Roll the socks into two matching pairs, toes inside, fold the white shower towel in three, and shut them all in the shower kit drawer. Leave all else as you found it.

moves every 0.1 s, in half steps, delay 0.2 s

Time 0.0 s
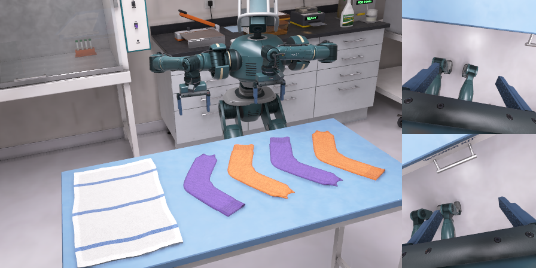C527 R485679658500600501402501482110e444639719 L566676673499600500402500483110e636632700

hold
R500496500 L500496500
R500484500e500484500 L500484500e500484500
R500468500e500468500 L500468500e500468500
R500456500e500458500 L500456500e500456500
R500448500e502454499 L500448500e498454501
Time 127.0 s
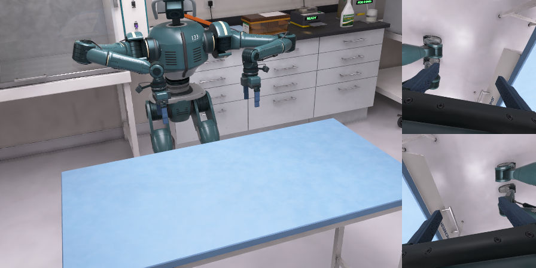C527 R449683656502600495471505596110e376605658 L549682686501600495529494404110e599630745

hold
hold
hold
hold
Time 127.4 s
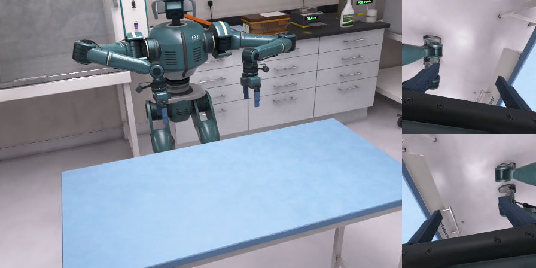C527 R449683656501600495471505596110e376605658 L549682686501600495529494404110e599630745

hold
hold
hold
hold
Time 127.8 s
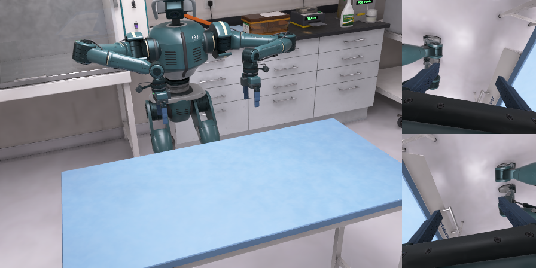C527 R449683656501600495471505596110e376605658 L549682686501600495529494404110e599630745

done
